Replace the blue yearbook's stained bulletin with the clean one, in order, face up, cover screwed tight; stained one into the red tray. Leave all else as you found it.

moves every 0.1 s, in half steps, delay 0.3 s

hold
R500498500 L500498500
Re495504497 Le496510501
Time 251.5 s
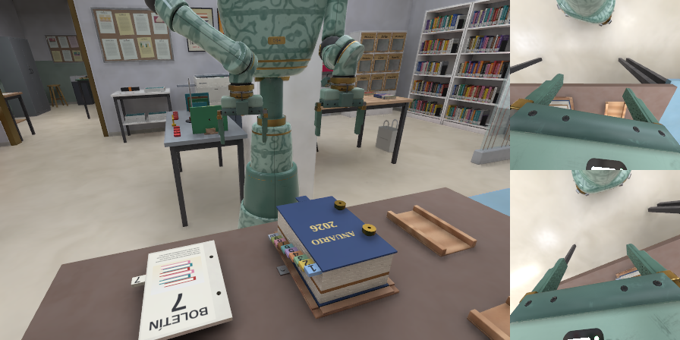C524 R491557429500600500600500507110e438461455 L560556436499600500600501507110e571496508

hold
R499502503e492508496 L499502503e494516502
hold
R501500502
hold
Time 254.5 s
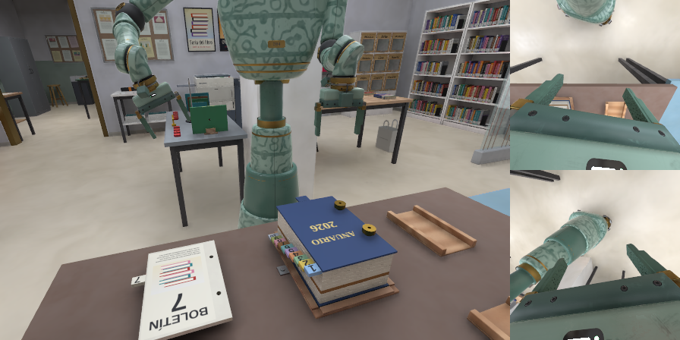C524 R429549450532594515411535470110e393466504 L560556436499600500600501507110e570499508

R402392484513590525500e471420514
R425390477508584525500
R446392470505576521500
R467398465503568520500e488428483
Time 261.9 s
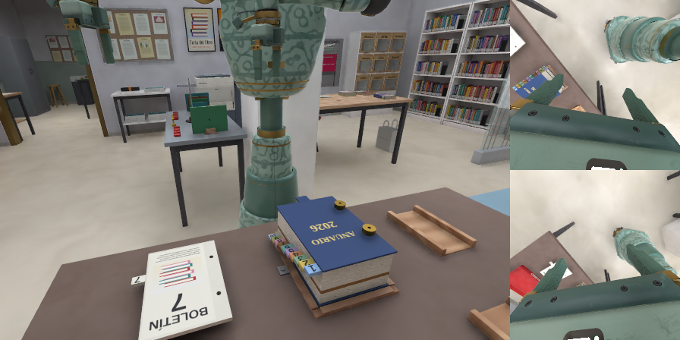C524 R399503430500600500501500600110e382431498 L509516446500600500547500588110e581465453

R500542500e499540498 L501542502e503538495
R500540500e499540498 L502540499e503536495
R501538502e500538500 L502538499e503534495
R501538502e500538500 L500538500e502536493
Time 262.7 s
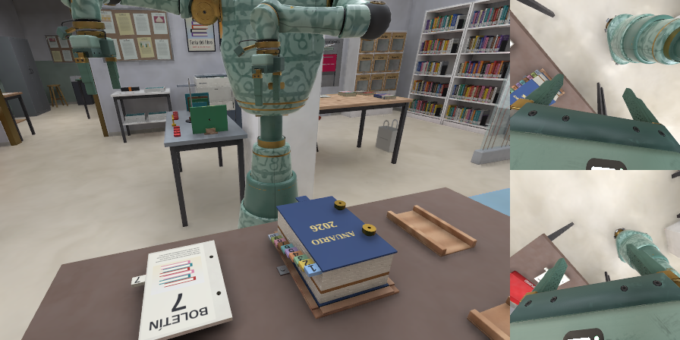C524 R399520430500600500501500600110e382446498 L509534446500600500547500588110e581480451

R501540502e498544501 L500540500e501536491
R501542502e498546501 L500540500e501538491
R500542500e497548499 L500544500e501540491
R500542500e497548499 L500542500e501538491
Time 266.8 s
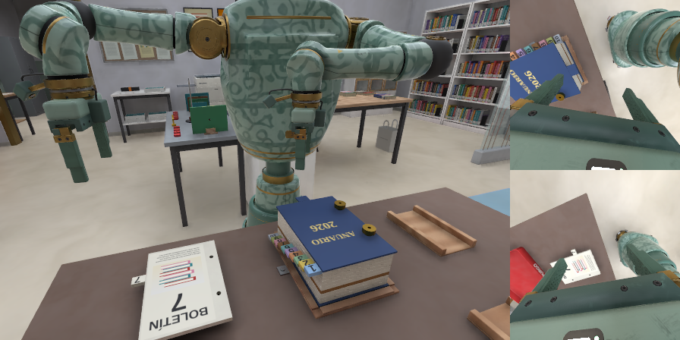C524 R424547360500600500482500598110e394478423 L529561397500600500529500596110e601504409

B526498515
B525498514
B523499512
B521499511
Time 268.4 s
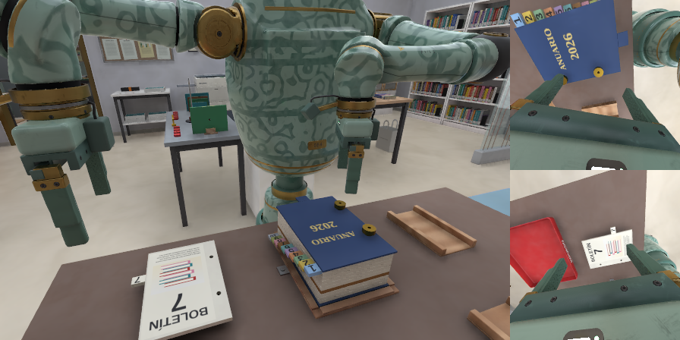C524 R446547321500600500471500596110e408478381 L546561371500600500518500598110e615504390

hold
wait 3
L504508488500492500460
L509516472500484500460
L514526455500474500460
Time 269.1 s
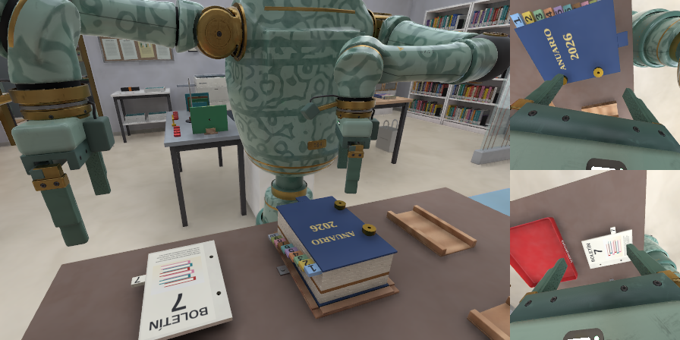C524 R445547321500600500471500596110e408478381 L545561371500600500518500598110e615504390

L517534444498466501467
L517538437498464501500
L518536439498464501500
L514530449500470500500
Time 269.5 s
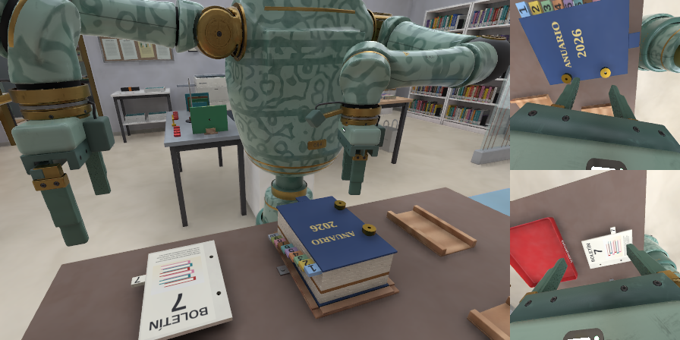C524 R445547321500600500471500596110e408478381 L547564365500600501507499600049e615506390

L513522462498478501500
L506510481498488501500
hold
L500500500
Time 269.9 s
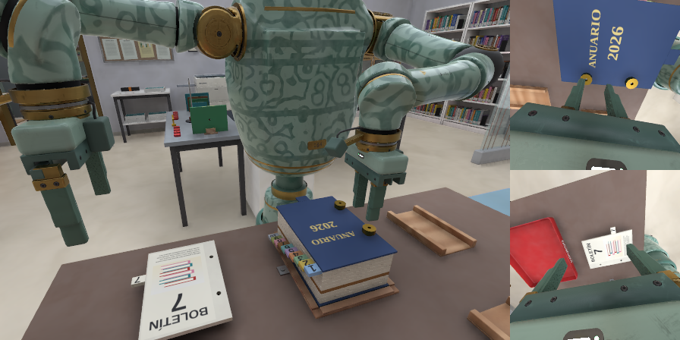C524 R446547321500600500471500596110e408478381 L550572353500600501483499598037e612510390

hold
hold
L500498500
hold
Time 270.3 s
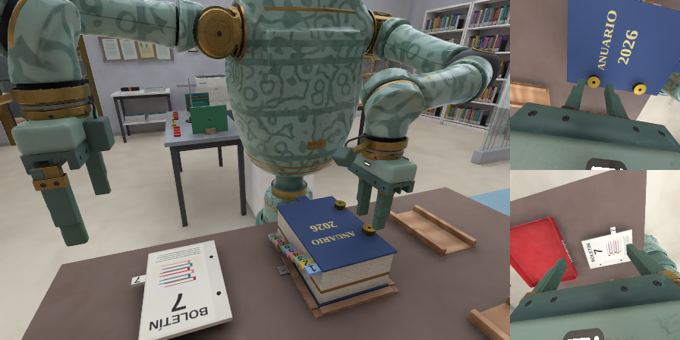C524 R445547321500600500471500596110e408478381 L551573350500600500477500597037e611511391

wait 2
L500512500
L500524500
L502532499
L504528499
L502518499
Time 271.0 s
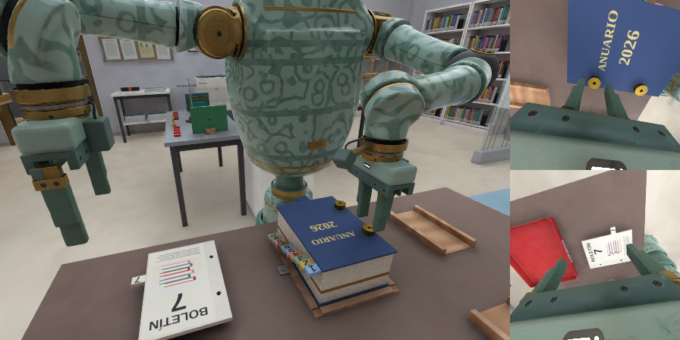C524 R445547321500600500471500596110e408478381 L551575350500600500477500597037e611511391

L500506500
hold
hold
L501498502500500500478
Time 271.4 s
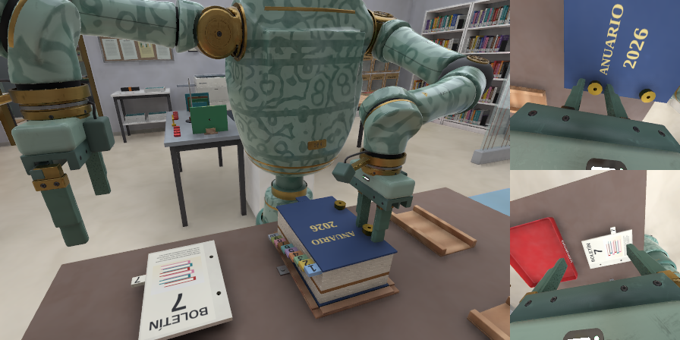C524 R446547321500600500471500596110e408478381 L552580350500600500477500597037e610515392

hold
hold
hold
L500500500500492500500
L500500500500454500500
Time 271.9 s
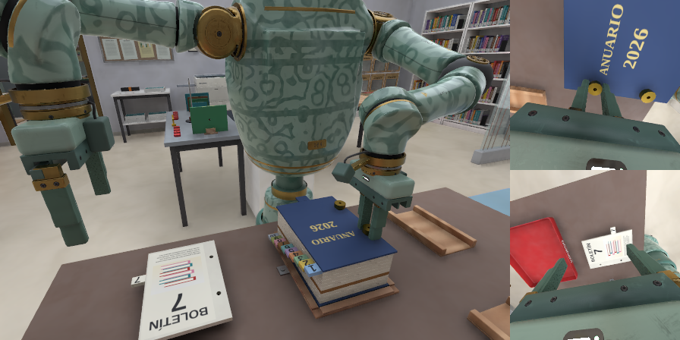C524 R446547321500600500471500596110e408478381 L551580350500600500477500597023e610515392

L500500500500412500500
L500500500499392503500
L500500500499386503500
L500500500498386501500
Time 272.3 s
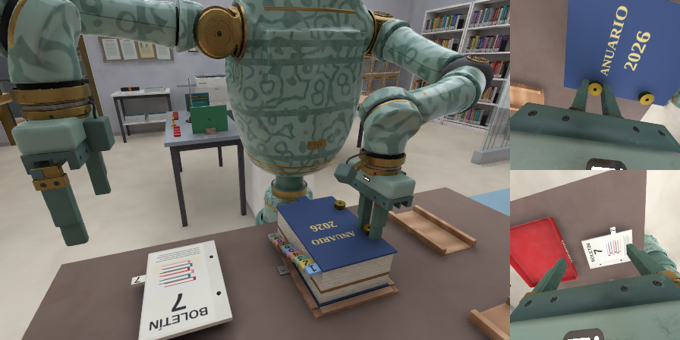C524 R446547321500600500471500596110e408478381 L551580350500600500465500594023e610515391

L500500500500386500500
L500500500501386502500
L500500500499384503500
L500500500498384501500
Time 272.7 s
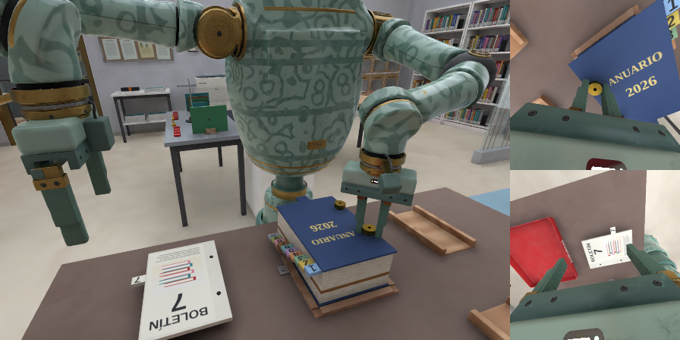C524 R445547321500600500471500596110e408478381 L551580350500600500409500541023e610512391

L500498500498386501500
L500498500498386501500e497478492
L500498500499386503500
L500498500499386503500
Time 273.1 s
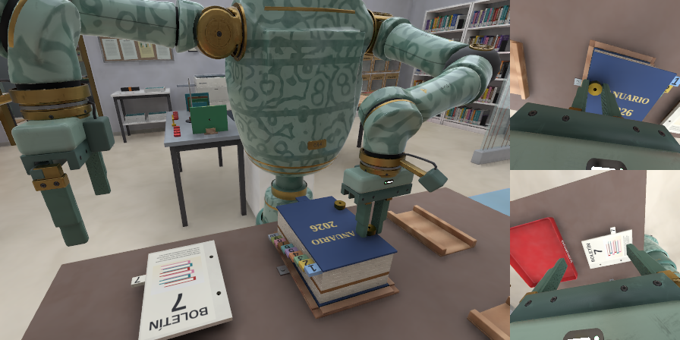C524 R445547321500600500471500596110e408478381 L551580350500600500408500460023e610509390

L500498500498386501500
L500498500498386501500
L500498500498386501500
L500498500498386501500e496476495
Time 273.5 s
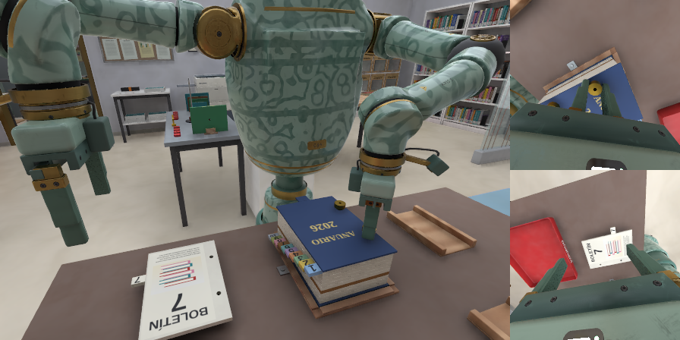C524 R445547321500600500471500596110e408478381 L551580350500600500467500406023e610505388

L500498500498386501500
L500498500498386501500
L498498501498386501500
L498498501498384501500
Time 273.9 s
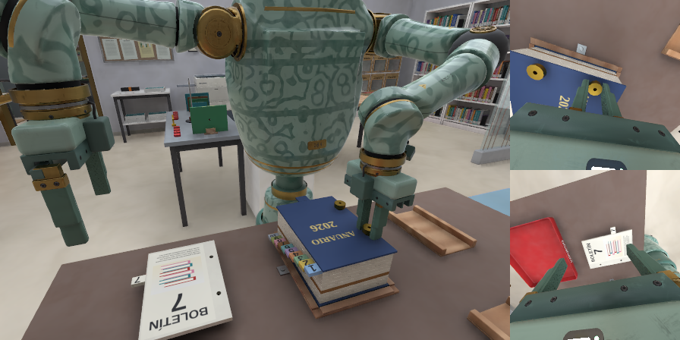C524 R446547321500600500471500596110e408478381 L552580350500600501546500411023e609501387

L498498501498386501500e492472494
L498498501498386501500
L498498501499386503500
L498498501499384503500
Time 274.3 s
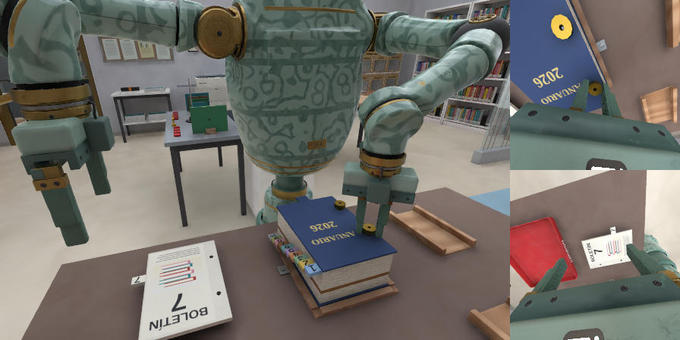C524 R446547321500600500471500596110e408478381 L552580350500600500596500474023e608497386

L498498501499386503500
L496498501499386503500
L496498501499394503500e482470496
L496498501498430501500
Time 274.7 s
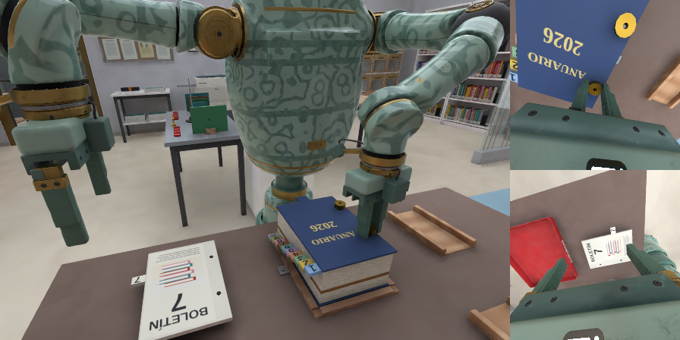C524 R446547321500600500471500596110e408478381 L552580350500600500585499553023e606492385

L496498501498472501500
hold
hold
L500498500500500500500
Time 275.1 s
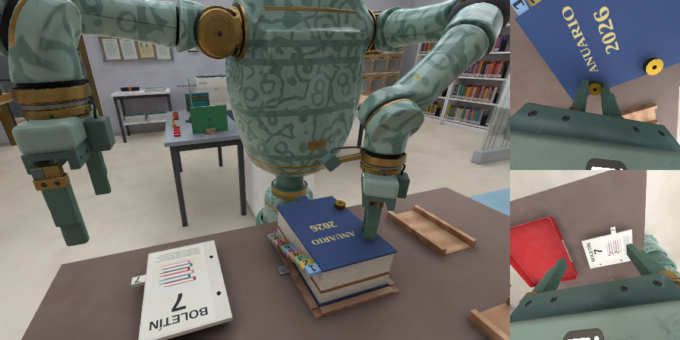C524 R446547321500600500471500596110e408478381 L552580350501600501531499595023e603486385

hold
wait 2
L498498501498546501515
L496498501498592501500
L498500501500612500500
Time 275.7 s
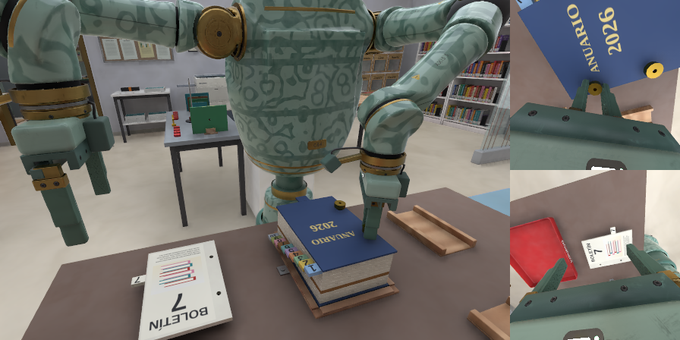C524 R445547321500600500471500596110e408478381 L552580350501600501528499596023e602486385

L500500500502612499500
L500500500502612499500
L502500499499612498500
L503500501499610498500
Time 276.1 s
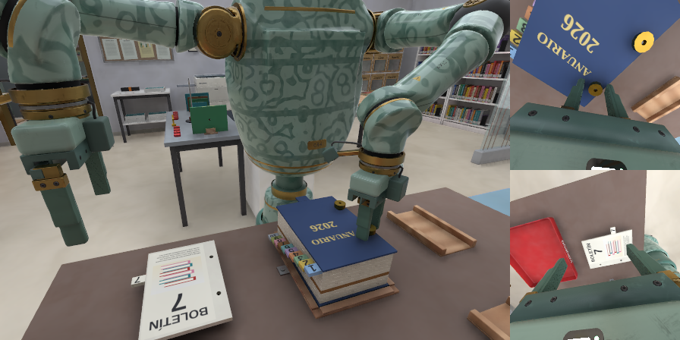C524 R445547321500600500471500596110e408478381 L551580350500600500578500562038e605490385

L501500502500610500500
L501500502500612500500
L501500502499612498500e505516503
L500498500499612498500
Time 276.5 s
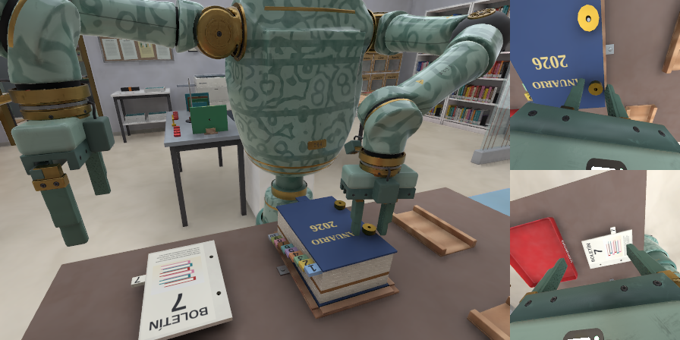C524 R445547321500600500471500596110e408478381 L551580350500600500599500487038e607496386

L500498500501612497500
L500500500502610499500
L501500502500610500500
L501500502500612500500
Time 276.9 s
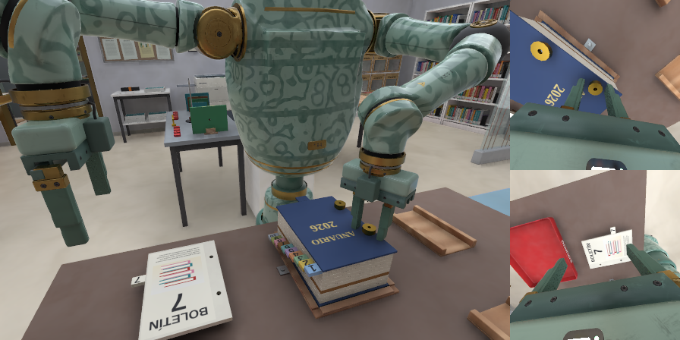C524 R445547321500600500471500596110e408478381 L551580350500600500559500419038e609500387

L501498502499612498500
L500500500499612498500
L500500500500612500500
L500500500500612500500
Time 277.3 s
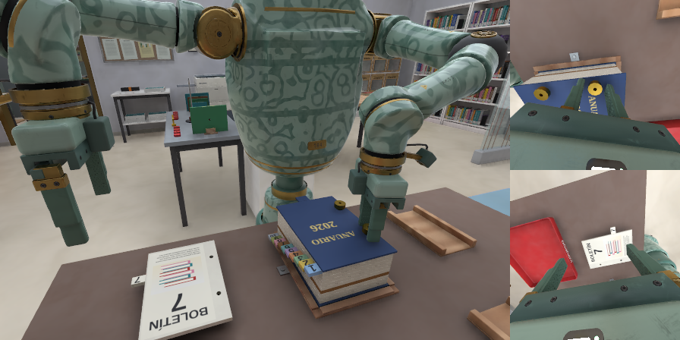C524 R446547321500600500471500596110e408478381 L551580350500600500484500401038e610504388

L501500502499610498500
L501500502499610498500
L500498500500612500500e499508503
L500498500500612500500
